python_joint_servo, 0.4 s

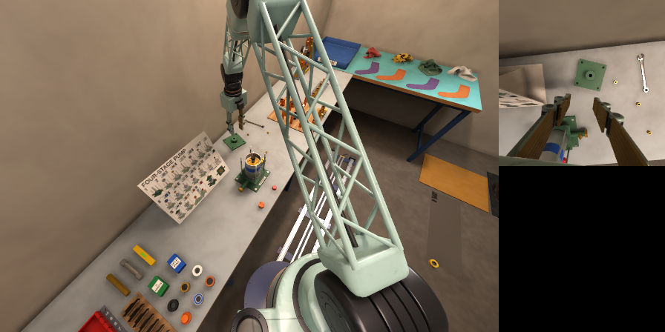R joints -17 58 85 0 39 -24, 877 254 994, -3 -1 -100, 65 -76 -1, 60. Torso joints 342. Base. Head -2 55. Camera 53 207 1761, 58 -2 -82, -4 -100 0
arm.servo_j([-0.292, 1.008, 1.485, -0.004, 0.678, -0.417])
arm.gripper.move(0.060)
torso.move(0.342)
base.move(0.000, 0.000, 0.000)
head.move(-0.038, 0.955)

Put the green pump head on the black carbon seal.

arm.servo_j([-0.298, 1.149, 1.298, -0.003, 0.696, -0.332])
